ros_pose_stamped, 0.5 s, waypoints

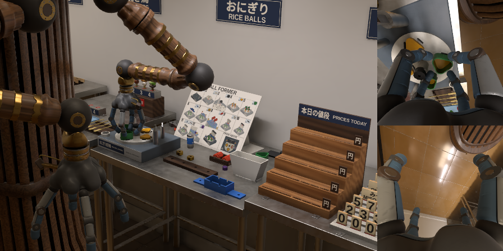R 300 -444 241, 0 0 -100, 77 64 0, 195, tips 0 -110 179, 109 0 179, 0 109 179, -109 0 179. L -18 567 111, -1 0 -100, 9 -100 0, 59, tips 0 40 178, 39 0 179, -1 -39 178, -40 1 179. Base. Camera 875 -1433 883, -27 90 -33, 96 29 1
right_pose: {position: {x: 0.3005, y: -0.4443, z: 0.2405}, orientation: {x: -0.425, y: -0.905, z: 0.002, w: 0.001}}
right_gripper: {position: 0.1954}
right_thumb: {thumb_x: 0.0000, thumb_y: -0.1096, thumb_z: 0.1789}
right_index: {index_x: 0.1094, index_y: 0.0000, index_z: 0.1790}
right_middle: {middle_x: 0.0000, middle_y: 0.1094, middle_z: 0.1790}
right_ring: {ring_x: -0.1094, ring_y: 0.0000, ring_z: 0.1790}
left_pose: {position: {x: -0.0181, y: 0.5665, z: 0.1113}, orientation: {x: -0.999, y: -0.044, z: 0.003, w: 0.001}}
left_gripper: {position: 0.0594}
left_thumb: {thumb_x: 0.0000, thumb_y: 0.0399, thumb_z: 0.1781}
left_index: {index_x: 0.0386, index_y: 0.0000, index_z: 0.1786}
left_middle: {middle_x: -0.0009, middle_y: -0.0391, middle_z: 0.1781}
left_ring: {ring_x: -0.0403, ring_y: 0.0006, ring_z: 0.1785}
base: {forward: 0.0000, left: 0.0000, turn_left: 0.000}

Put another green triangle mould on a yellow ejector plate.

right_pose: {position: {x: 0.3007, y: -0.4442, z: 0.2405}, orientation: {x: -0.425, y: -0.905, z: 0.001, w: 0.001}}
left_pose: {position: {x: 0.0396, y: 0.5759, z: 0.1816}, orientation: {x: -0.998, y: -0.055, z: 0.001, w: 0.004}}
left_gripper: {position: 0.0829}
left_thumb: {thumb_x: 0.0000, thumb_y: 0.0489, thumb_z: 0.1786}
left_index: {index_x: 0.0489, index_y: 0.0000, index_z: 0.1787}
left_middle: {middle_x: 0.0005, middle_y: -0.0520, middle_z: 0.1791}
left_ring: {ring_x: -0.0494, ring_y: -0.0003, ring_z: 0.1788}
base: {forward: 0.0001, left: 0.0000, turn_left: 0.000}
